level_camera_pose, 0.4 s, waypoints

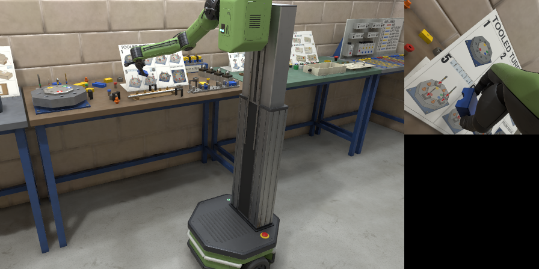R -357 491 2017, 24 87 43, -37 -33 87, 21, tips 15 22 124, 15 71 125, 6 45 63, -10 43 55. Base. Camera 1472, 1 41 91, 100 -3 0
R411623754524587543463467587021t500500500i500500500m500500500r500500500 B500500500

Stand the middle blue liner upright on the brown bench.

R393623747477592533449460576006t502524494i503477493
